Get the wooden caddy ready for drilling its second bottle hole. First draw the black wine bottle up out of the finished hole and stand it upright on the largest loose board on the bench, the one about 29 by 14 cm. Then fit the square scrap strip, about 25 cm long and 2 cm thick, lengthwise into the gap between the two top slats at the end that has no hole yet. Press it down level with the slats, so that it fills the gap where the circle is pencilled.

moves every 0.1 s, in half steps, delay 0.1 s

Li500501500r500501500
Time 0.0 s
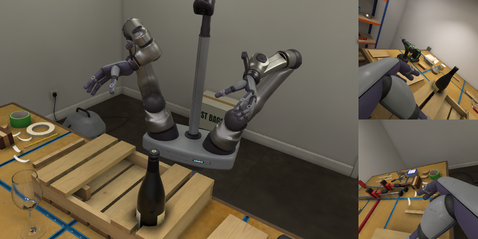C528 R441633544466558426418520554106t516488636i528615637m505616638r482616634 L560626520419545464457495590106t517512636i528385637m505384638r482384634

L495498491
L487496477499498498500i500502501
L476494458499498496500t500498501i500502501m500501500r500502500
L467492442497496497500t500493502i500505502m500502501r500503500
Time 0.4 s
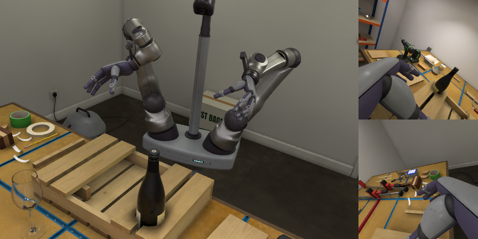C528 R441633544466558426418520554106t516488636i528615637m506616638r482616634 L557625515420546463456496590106t517512636i528387638m506385638r482385634

L457490426497494497500t500499500i500501500m500501500
L451488416496494495500t500493502i500504501m500502500r500504500
L447486411495494493500t500499500i500500499
L448486408496494495500t500498500i500502499m500504500
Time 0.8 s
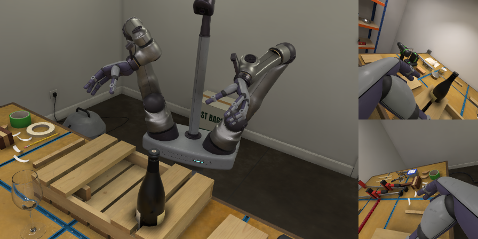C528 R441633544466558426418520554106t516488636i528615637m505616638r482616634 L546623497423549459453500588101t517506637i528391639m506387638r483390634

L449486410496494495500t500499499i500502499m500504500r500502500
L448486408496494495500t500499500m500504500r500502500
L447484411496494495500i500503500m500504500r500503500
L446486409496494495500m500504500r500503500
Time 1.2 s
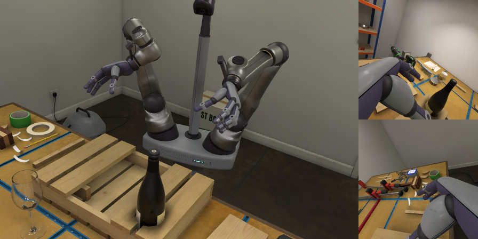C528 R441633544466558426418520554106t516488636i528615637m506616638r482616634 L537621480426551455450503586097t517506637i528393638m506391638r483392634

L447488411495494493500t500495500i500504500m500505500r500504500
L444490410493494494500t500499501i500504501m500502500r501506500
L442498415494494496500t500490502i499510501m500505500
L439510418497494497500t500499499i500504500r500504500
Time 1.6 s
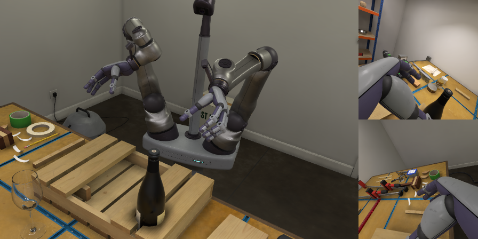C528 R441633544466558426418520554106t516488636i528615637m505616638r482616634 L523619458431553450446509584087t517502638i527400639m506396638r484398634

L437520430497496499500t500495498m500505500r500504500
L445528444497498499500i500501499m500505499r500504500
L457528459t500495499i500503500m500505500r500503500
L469520475i500505500m500504500r500502500
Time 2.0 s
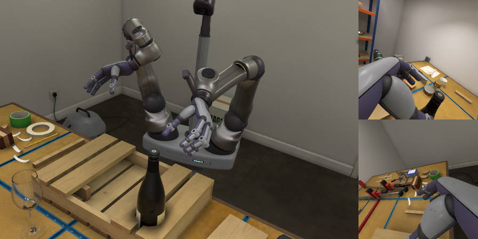C528 R441633544466558426418520554106t516488636i528615637m505616638r482616634 L512624446433554449445510583078t517497637i527403638m505402638r484402634

L482510487t500484500i499511500m500507500
L494504496t500499500i500501500m500501500
Li500496500m500498500
hold
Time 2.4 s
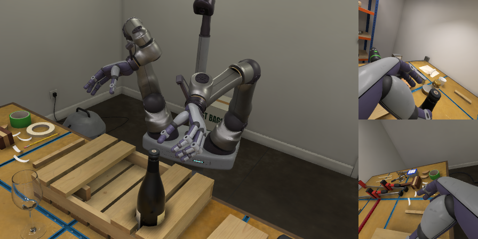C528 R441633544466558426418520554106t516488636i528615637m506616638r482616634 L509626444433553449445510583064t517489637i526409638m506407638r484404634

Lt500501500i500499500m500501500
L493504494t500498500m500501500r500504500
L484510485t500488500i500507500m500504500r501506500
L472520476t500496500i500504500m500505500
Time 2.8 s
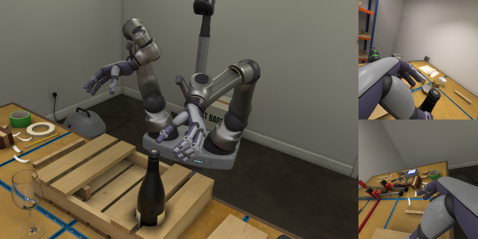C528 R441633544466558426418520554106t516488636i528615637m506616638r482616634 L508627443433553449445510583068t517491637i526406638m506406638r484406634

L465524470t500497500i500504500m500505500r500505500
L467522470500498500500t500497500i500505500m500505500r500505500
L474516478t500497500m500505500r500505500
L485510489t500497500i500505500m500505500r500504500
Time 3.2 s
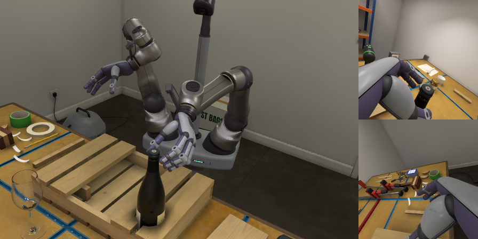C528 R441633544466558426418520554106t516488636i528615637m506616638r482616634 L501631437433553448445510583055t517484637i526413638m506412638r485413634

L493504494m500501500
Lt500490498i499507499m500503499
L500500500t500499500i500502500m500501500r500502500
Lt500490499i499507499m500505500r501507500
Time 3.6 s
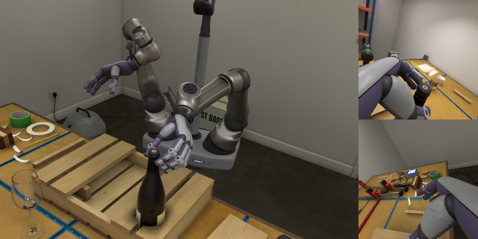C528 R441633544466558426418520554106t516488636i528615637m505616638r482616634 L500632436433553448444510582044t517478636i525419638m505416637r485415634

Lt500500501i500502500m500502500r500503500
Lt500496500i500505500m500505500r500505500
Lt500497500i500504500m500505500r500505500
Lt500496500i500504500
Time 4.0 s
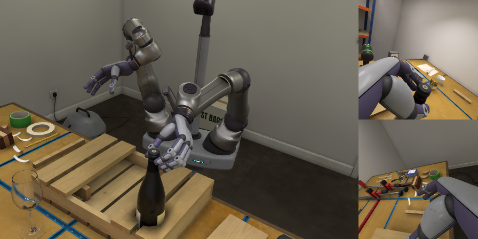C528 R441633544466558426418520554106t516488636i528615637m506616638r482616634 L500632436433553448444510582036t517475637i525424638m505421638r486421634

Lt500496500i500504500m500505500r500505500
Lt500496500i500499500m500504500r500505500
Lt500496500i500499500m500505500r500505500
Lt499500500m500504500r500505500
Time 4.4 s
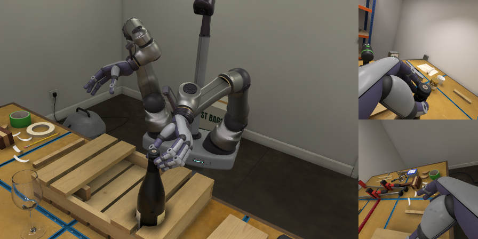C528 R441633544466558426418520554106t516488636i528615637m505616638r482616634 L500632436433553448444510582028t517470637i525425638m506427638r486428634

Lt500501500m500501500r500505500
Lt501486496i499508498m500503498r500501500
Lt502473491i499515496m500507497
Lt503466487i498519494m500510496
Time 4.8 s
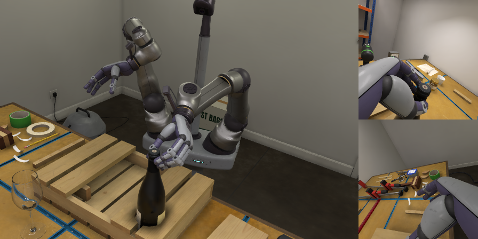C528 R441633544466558426418520554106t516488636i528615637m505616638r482616634 L500632436433553448444510583024t517468636i524427638m505428637r487432634

hold
L502496499i498519494m500511496
L501488497
L499478498
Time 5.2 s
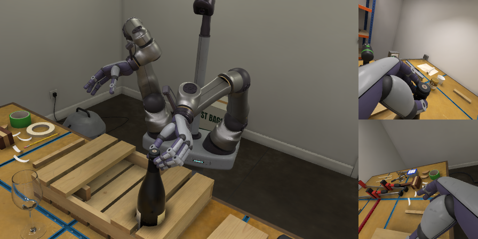C528 R441633544466558426418520554106t516488636i528615637m505616638r482616634 L500632436433553448444510583023t517467636i524427638m505428637r487431634

L500468500
L503454503
L503448503
L501446502
